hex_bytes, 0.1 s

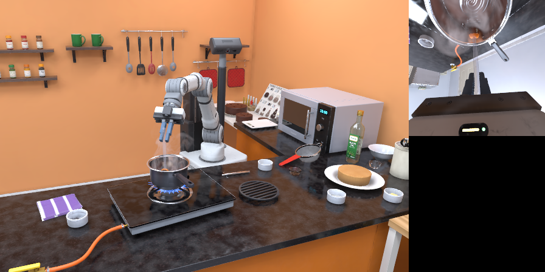R -140 425 1188, -14 71 -69, 98 0 -20, 11. Base. Camera 740, 1 33 94, 100 -2 0

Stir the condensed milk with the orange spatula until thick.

87D881781800800800FFF800800800
